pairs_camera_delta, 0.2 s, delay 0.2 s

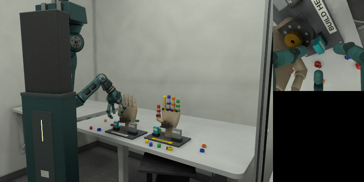R -131 147 1401, 6 93 36, -99 1 16, 55, tips 0 -31 150, 33 19 152, -33 19 153. Base. Camera 459, 0 -99 -14

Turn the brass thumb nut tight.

position x=+29 y=+0 z=-1 rotation rx=+0.1 ry=-0.1 rz=+0.0 grip=+8 thumb thumb_x=+0 thumb_y=-12 thumb_z=+3 index index_x=+0 index_y=+0 index_z=+0 middle middle_x=+1 middle_y=+0 middle_z=+0 | base forward=+0 left=+0 turn_left=+0.0
